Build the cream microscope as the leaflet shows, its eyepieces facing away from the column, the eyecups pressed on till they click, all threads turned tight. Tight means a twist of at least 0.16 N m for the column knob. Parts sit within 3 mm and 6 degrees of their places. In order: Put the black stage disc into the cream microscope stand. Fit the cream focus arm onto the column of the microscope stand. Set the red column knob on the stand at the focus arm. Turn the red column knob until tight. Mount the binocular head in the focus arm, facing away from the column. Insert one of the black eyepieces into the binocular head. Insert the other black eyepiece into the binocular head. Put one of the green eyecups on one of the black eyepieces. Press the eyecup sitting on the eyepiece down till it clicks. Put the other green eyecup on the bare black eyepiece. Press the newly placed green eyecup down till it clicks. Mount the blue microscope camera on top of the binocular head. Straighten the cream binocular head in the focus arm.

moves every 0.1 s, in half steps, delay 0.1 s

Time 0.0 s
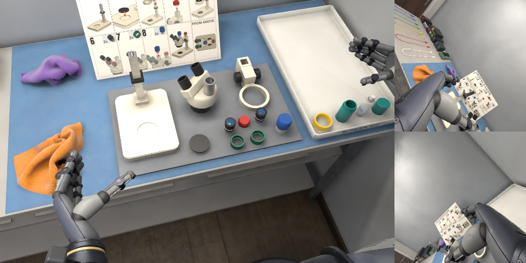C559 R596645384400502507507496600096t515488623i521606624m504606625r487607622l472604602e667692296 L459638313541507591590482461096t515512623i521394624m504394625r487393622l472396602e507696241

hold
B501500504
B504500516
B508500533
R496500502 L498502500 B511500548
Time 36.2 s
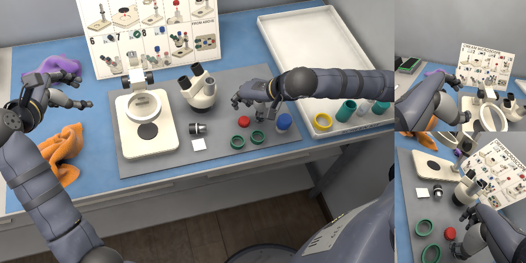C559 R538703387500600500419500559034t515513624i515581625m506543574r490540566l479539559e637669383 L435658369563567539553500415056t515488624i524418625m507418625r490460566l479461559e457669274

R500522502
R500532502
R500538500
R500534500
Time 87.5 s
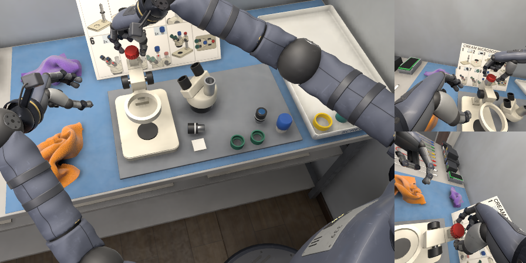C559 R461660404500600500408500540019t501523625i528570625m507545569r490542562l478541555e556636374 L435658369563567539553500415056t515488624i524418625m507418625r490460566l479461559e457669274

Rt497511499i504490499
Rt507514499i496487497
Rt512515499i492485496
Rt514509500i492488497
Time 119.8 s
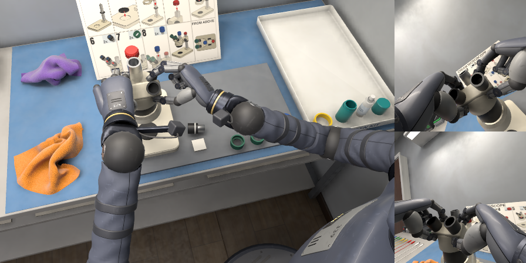C559 R478658373409541508480440578031t515523624i524569625m505569625r490543556l478541551e594699359 L461658368486580558520560423032t515477624i524430625m507430625r490458556l478458551e461683258

R502520500 L502522498
R502524500 L500524498
R502526498e513508493 L502526498
R502524498 L502524498
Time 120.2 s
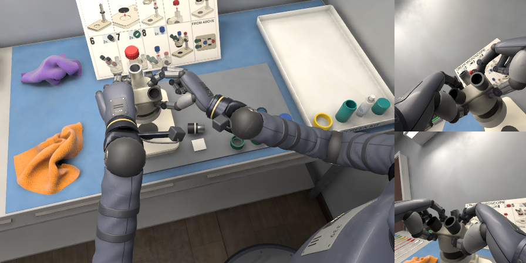C559 R478664373409541508480440578031t515522624i524569625m505569625r490543556l478541551e596701357 L461664368486580559520560423032t515476624i525430626m508430625r490458556l478458551e463686256

R504518498 L502518498
R504512498 L502512498
R502506498 L502506498
R502504498 L500504498
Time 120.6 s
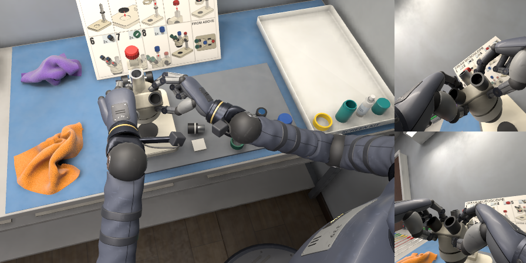C559 R478668373409541508480440578031t515523624i524569625m505569625r490543556l478541551e598702355 L461667368486580559520560423032t515476624i525430626m508430625r490458556l478458551e464688254

hold
L502498498
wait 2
R504498500t501522494i498489497m500490497 L500498498500502498500t502478494i498512497m499511497
R506498501500498502500t501500500i500499500m500499500 L498498498t501500500i500501500m500501500
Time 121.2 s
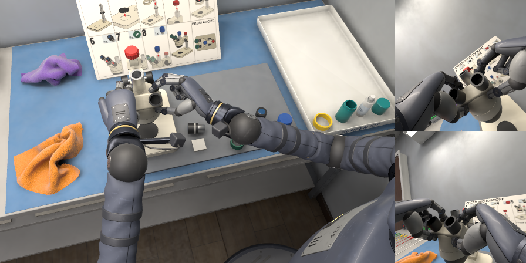C559 R478668373409540508480440578032t515522624i524569625m505569625r490543556l478541551e598702355 L461668368487580559520560423032t515477624i525430626m508430625r490458556l478458551e464688254

R510498501499494508500t500499500i500502500m500501500 L492498495503506494500t500501500i500499500m500499500
R518498504497490514500t500498500i501503500m500503500 L487498493503508490500t500502500i500497500m500497500
R528500505494486519500t500498500i500504500m500504500 L477498490504512484500t499502500i500496500m500496500
R533500508493482523500t500494500i500507500m500508500r500499502l500499501 L469498489504518478500t499508499i500493499m500492499r500501502l500501501
